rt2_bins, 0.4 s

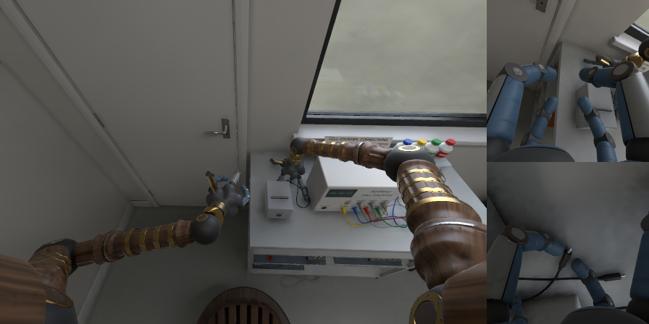R 740 -254 832, 0 0 -100, 50 -86 0, 23, tips 0 -21 163, 143 0 160, 0 21 163, -146 0 158. L 555 39 1083, 85 -23 -48, 37 -39 84, 56, tips 0 38 179, 38 0 179, 0 -38 179, -38 0 179. Base. Head 0 50. Camera 114 0 1754, 64 0 -77, 0 -100 0

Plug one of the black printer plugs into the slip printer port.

0 128 128 128 128 128 128 238 128 131 128 128 128 129 128 124 128 128 128 128 128 128 128 128 128 128 182 128 128 128 128 128 128 128 128 128 128 128 128 128 128 128 128 128
